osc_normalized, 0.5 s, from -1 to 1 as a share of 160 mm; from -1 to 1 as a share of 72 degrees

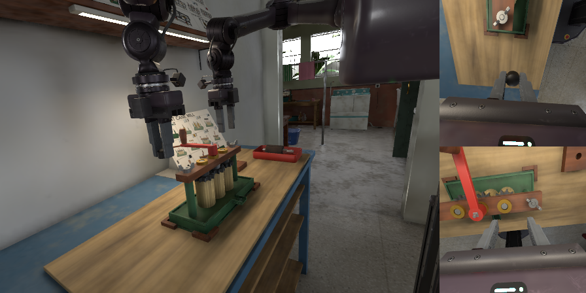R 460 -65 253, -2 0 -100, -6 -100 0, 50. L 451 233 259, 0 -1 -100, -100 3 0, 22. Base. Camera 119 543 376, 51 -82 -26, -86 -50 -8

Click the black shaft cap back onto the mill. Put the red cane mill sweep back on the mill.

[-0.132, -0.705, 0.094, 0.000, 0.000, 0.000, 0.08, 0.041, -0.378, -0.011, 0.000, 0.000, 0.000, 1.00, 0.000, 0.000, 0.000]
